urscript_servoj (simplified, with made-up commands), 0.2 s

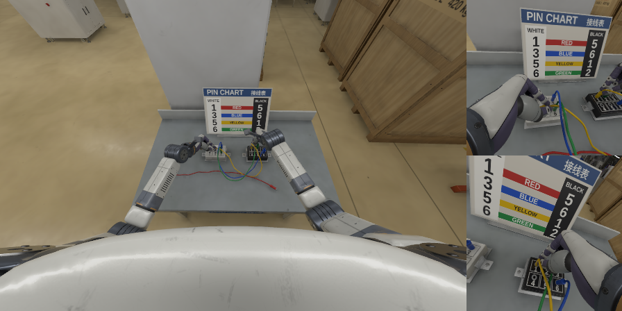R joints 20 12 -27 84 8 -58 44, 610 -105 86, 6 28 -96, 98 -18 1, 0, tips 14 39 126, 17 52 126, 7 43 70, -10 41 62, -21 40 56. L joints 9 17 -19 91 34 -43 36, 571 101 102, 11 -65 -76, -99 -16 0, 0, tips 15 -34 125, 17 -49 125, 7 -44 68, -10 -42 60, -21 -40 54. Torso joints 853. Base. Head 0 58. Camera 114 1 750, 53 0 -85, 0 -100 0
right: servoj([0.3534, 0.2050, -0.4738, 1.4628, 0.1355, -1.0090, 0.7660])
right: rq_move(255)
right: set_thumb([0.014, 0.039, 0.126])
right: set_index([0.017, 0.052, 0.126])
right: set_middle([0.007, 0.043, 0.070])
right: set_ring([-0.010, 0.041, 0.062])
right: set_little([-0.021, 0.040, 0.056])
left: servoj([0.1654, 0.2931, -0.3362, 1.5852, 0.5907, -0.7540, 0.6344])
left: rq_move(255)
left: set_thumb([0.015, -0.034, 0.125])
left: set_index([0.017, -0.049, 0.125])
left: set_middle([0.007, -0.044, 0.068])
left: set_ring([-0.010, -0.042, 0.060])
left: set_little([-0.021, -0.040, 0.054])
set_torso([0.853])
set_base([0.000, 0.000, 0.0000])
set_head([0.0007, 1.0114])

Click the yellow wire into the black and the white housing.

right: servoj([0.3537, 0.2040, -0.4764, 1.4503, 0.1347, -1.0192, 0.7631])
right: set_thumb([0.016, 0.051, 0.123])
right: set_index([0.018, 0.042, 0.123])
right: set_middle([0.007, 0.044, 0.068])
right: set_ring([-0.011, 0.041, 0.060])
right: set_little([-0.021, 0.041, 0.054])
left: servoj([0.1717, 0.2910, -0.3372, 1.5789, 0.5912, -0.7565, 0.6345])
left: set_thumb([0.016, -0.043, 0.123])
left: set_index([0.018, -0.044, 0.123])
left: set_middle([0.007, -0.044, 0.067])
set_torso([0.852])
set_base([0.000, 0.000, 0.0001])
set_head([-0.0017, 1.0098])
